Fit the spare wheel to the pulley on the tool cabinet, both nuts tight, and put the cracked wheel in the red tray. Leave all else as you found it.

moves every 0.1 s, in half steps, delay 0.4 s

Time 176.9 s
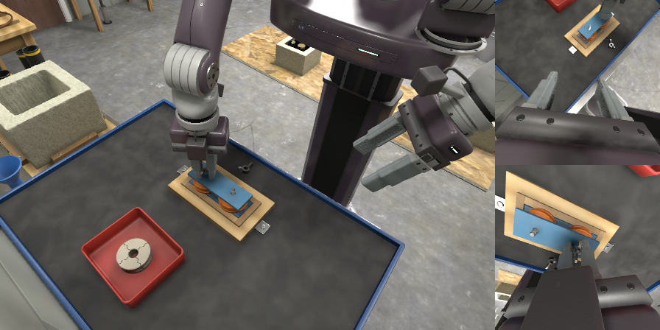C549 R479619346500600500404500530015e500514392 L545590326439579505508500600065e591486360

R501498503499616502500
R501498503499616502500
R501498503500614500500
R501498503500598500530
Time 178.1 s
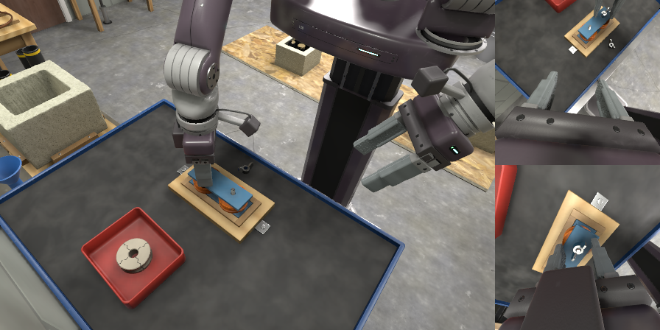C549 R479619346500600500476500597045e500514392 L545590326439579505508500600065e591486360

R499498502498386499500
R501498503500386500500
R501498503500386500500
R501498503500386500500
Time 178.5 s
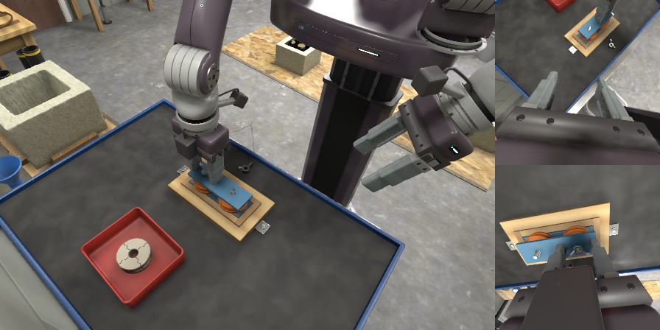C549 R479620346500600500410500544045e500514392 L545590326439579505508500600065e591486360

R501498503500386500500
R501498503501386498500
R498498504501384498500
R498498504498392499500
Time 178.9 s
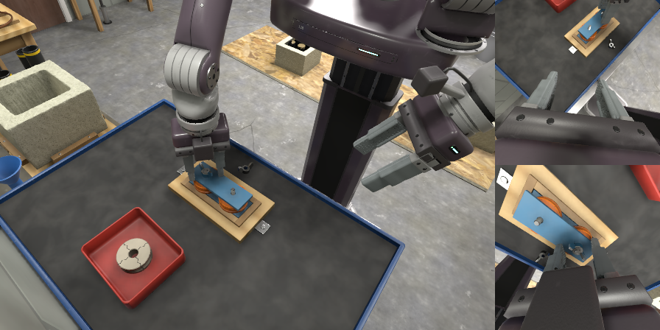C549 R480620346500600500408500460045e500514392 L545590326439579505508500600065e591486360

R501498503498434499500
R501498503500478500500
hold
hold
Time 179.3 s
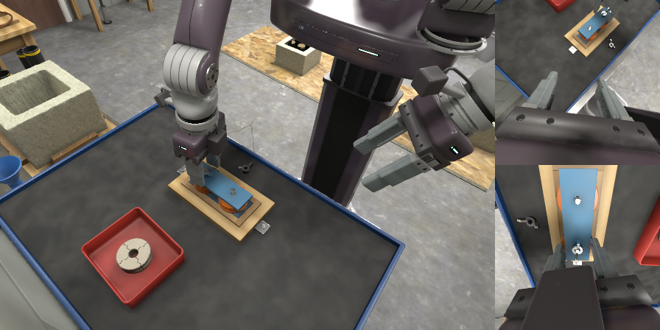C549 R479620347500600500470500405045e500514392 L545590326439579505508500600065e591486360

R501498503499548502460
R501498503499596502460
R501498503500612500469
R499498502500614500500
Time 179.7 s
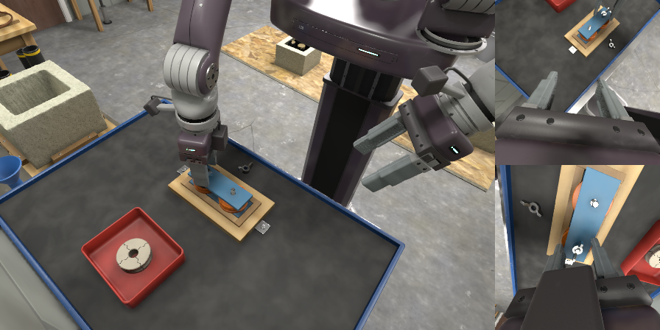C549 R479619347500600500479500402045e500514392 L545590326439579505508500600065e591486360

R499498502500614500500
R499498502500614500500
R499498502500614500500
R499498502499614502500
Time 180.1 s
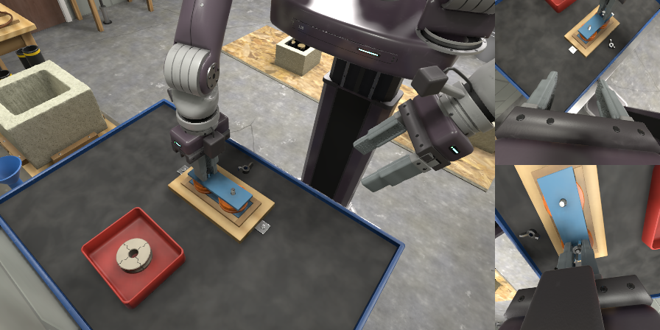C549 R480619347500600500416500445015e500514392 L545590326439579505508500600065e591486360

R499498502501614503500
R501498503500614500500
R501498503500614500500
R501498503499610502500
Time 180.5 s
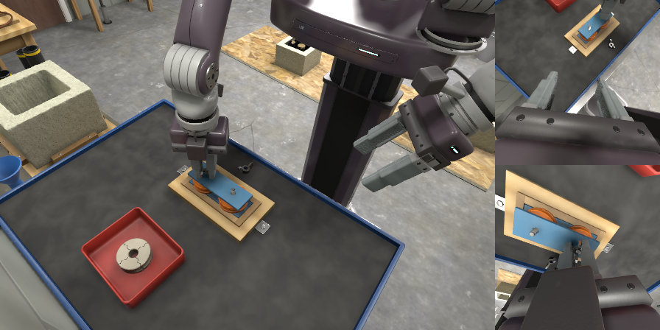C549 R479620347500600500404500529015e500514392 L545590326439579505508500600065e591486360

R501498503499594502500
R501498503500576500500
R499498502500568500500
R499498502500568500500
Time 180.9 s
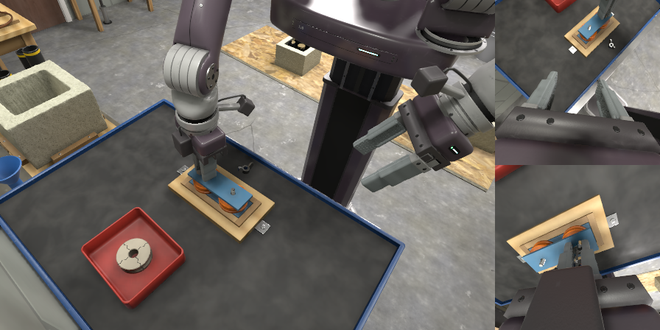C549 R479620347500600500459500591015e500514392 L545590326439579505508500600065e591486360

R501498503500568500500
R502498501499568502500
R502498501499566502500
R500498500500564500500
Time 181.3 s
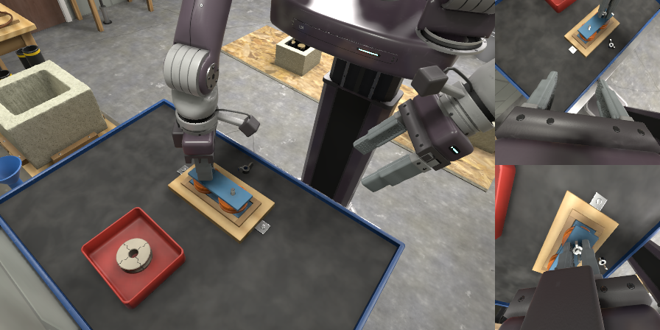C549 R479620347500600500512500599017e500514392 L545590326439579505508500600065e591486360

R499498502500566500500
R499498502499566502500
R499498502499552502500
R500498500500536500500
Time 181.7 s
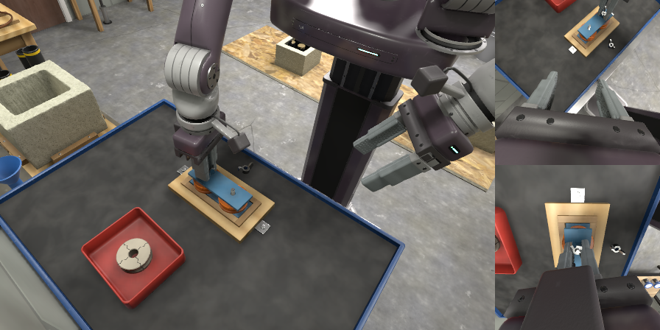C549 R480620347500600500557500582016e500514392 L545590326439579505508500600065e591486360

R501498503500490500500
hold
hold
hold
